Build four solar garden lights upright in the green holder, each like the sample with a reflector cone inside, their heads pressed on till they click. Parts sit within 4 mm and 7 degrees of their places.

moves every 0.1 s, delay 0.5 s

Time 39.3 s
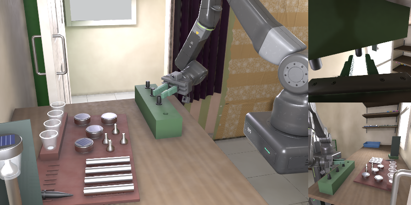C523 R502601510434511426575500433028e553502534

R474501458504499482500
R474503459505499482500
R474504459506500482500
R474505459507500482500
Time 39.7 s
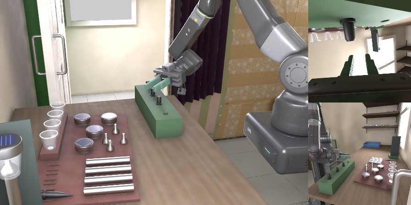C523 R493594496437523426574490434028e551491518

R474506458508500482500
R474507458508501482500
R474507458509501483500
R474507459509502484500
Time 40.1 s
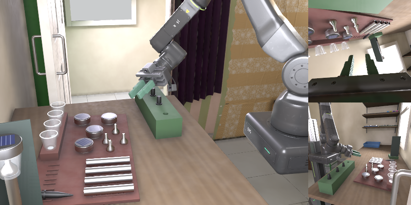C523 R481596478447544427570475433028e547484499

R475508460510503484500
R476509462510504485500
R476508462510504486500
R476509462511505486500
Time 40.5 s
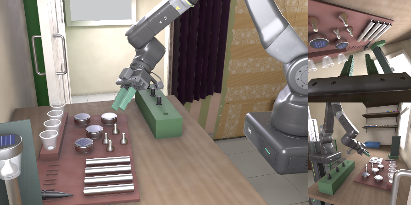C523 R470598462460562433563466430028e544483486

R475509462512506486500
R475510462512507487500
R475510462512507487500
R476511462512508487500
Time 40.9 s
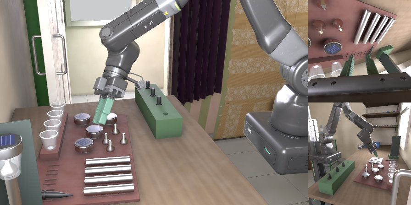C523 R457603443476581446550463422028e536487466

R476511463511509488500
R475512462510508489500
R475513461509507490500
R478513465506505494500
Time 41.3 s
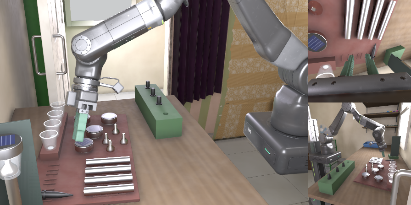C523 R446607427490592463536469412028e528498450

R483511472503503497500
R490507483
R495505492
hold
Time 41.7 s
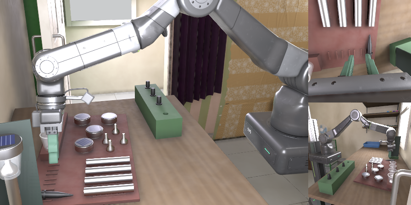C523 R435613410504598479520479404028e518519436

hold
R501500501
hold
hold
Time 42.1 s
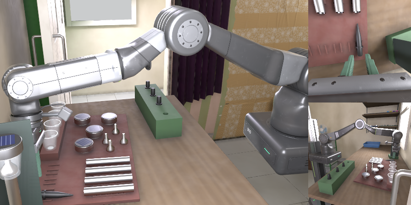C523 R429616402506598482517481403028e514533430

hold
R501498502
hold
R501499502
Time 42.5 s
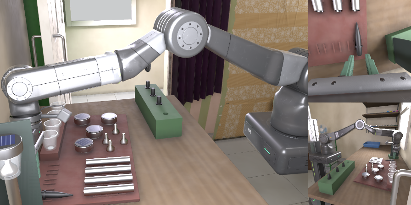C523 R429617401506598481517481403028e514533430

hold
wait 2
R501503500
R502509499
R502516497
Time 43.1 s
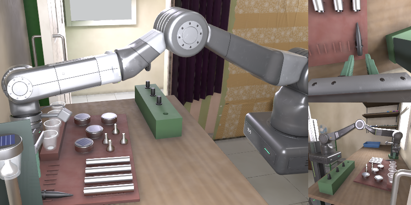C523 R429617402506598481517481403028e514533430

R502520496
R501517496
R502512498
R502505499
R501501500
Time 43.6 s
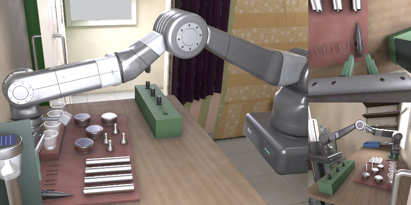C523 R429621401506598481517481403028e513535430

hold
R501499501500500500472
hold
hold
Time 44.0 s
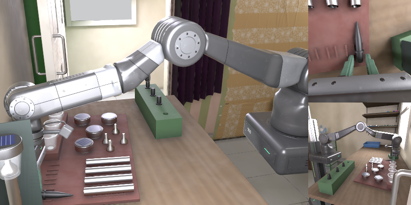C523 R430627400506598481517481403028e512538429

hold
hold
hold
hold
hold
